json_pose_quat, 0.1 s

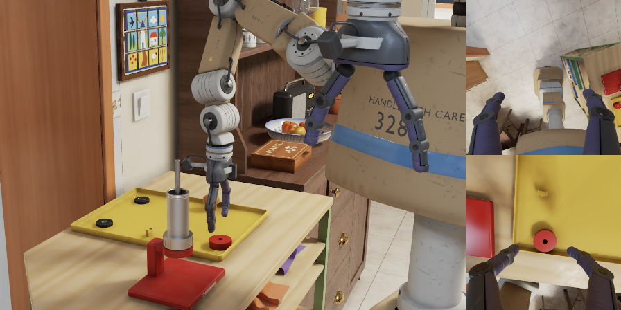R 60 -508 76, 0 0 -100, -89 -45 -1, 80, tips 0 -49 146, 0 48 146. L 404 68 434, 0 0 -100, 0 -100 0, 126, tips 0 75 146, 0 -74 147. Base. Camera 1030 451 633, -70 -66 -28, -69 72 2
{"right": {"position": [0.060, -0.508, 0.076], "rotation": [0.003, -0.852, 0.524, -0.001], "gripper": 0.080, "thumb": [0.000, -0.049, 0.146], "index": [0.000, 0.048, 0.146]}, "left": {"position": [0.404, 0.068, 0.434], "rotation": [0.001, -1.000, 0.000, 0.001], "gripper": 0.126, "thumb": [0.000, 0.075, 0.146], "index": [0.000, -0.074, 0.147]}, "base": [0.000, 0.000, 0.000]}

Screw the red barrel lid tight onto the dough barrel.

{"right": {"position": [0.056, -0.507, 0.056], "thumb": [0.000, -0.048, 0.146]}}
